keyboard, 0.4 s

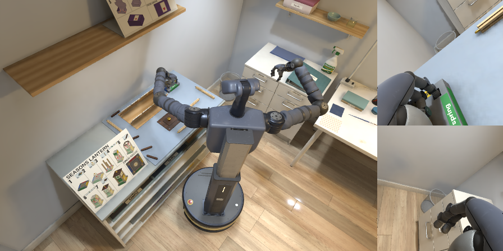R 670 1130 1315, 0 100 0, -35 0 94, 44, tips 16 17 124, 24 76 126, 6 76 125, -10 41 66, -22 39 60. L -77 1375 1465, 0 100 1, -64 1 -77, 53, tips 15 0 125, 15 -93 125, 6 -44 74, -10 -40 66, -21 -39 60. Base. Camera 1415, 3 79 61, 100 -4 0

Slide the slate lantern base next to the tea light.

R> x1 L> f1 x6 thumb 0 -7 0 index 0 5 0
